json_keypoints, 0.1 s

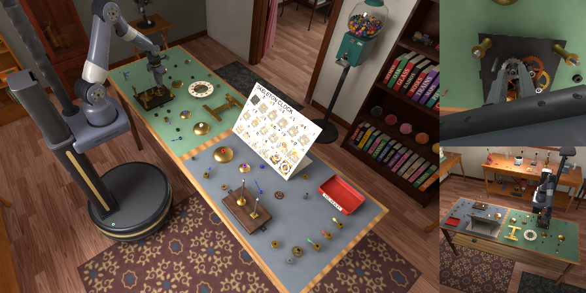R 459 138 94, -1 -1 -100, 37 -93 0, 20. Base. Camera -62 -1179 1099, 38 52 -77, 80 -60 -1
{"arm": {"points": [459.7, 138.9, 213.6, 451.7, 156.9, 93.5, 466.4, 119.7, 93.6]}, "base": [0.0, 0.0, 0.000]}

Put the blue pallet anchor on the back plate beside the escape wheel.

{"arm": {"points": [455.7, 147.3, 244.2, 447.7, 165.4, 124.2, 462.5, 128.3, 124.2]}, "base": [0.1, 0.0, 0.000]}
